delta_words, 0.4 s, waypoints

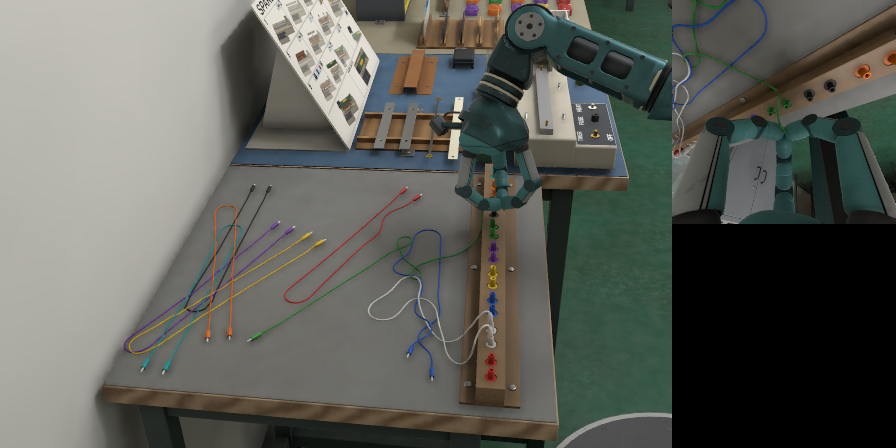R 198 615 974, 12 97 -22, 94 -4 34, 0, tips 0 -9 136, 9 5 136, -5 3 135. Base. Camera 677, -3 54 84, 100 6 0

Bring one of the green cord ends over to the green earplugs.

R left 2 down 2 away 6 tipaway 12 ccw 23 tipleft 18 open 2t500514489i481489482m516491483 B500500500
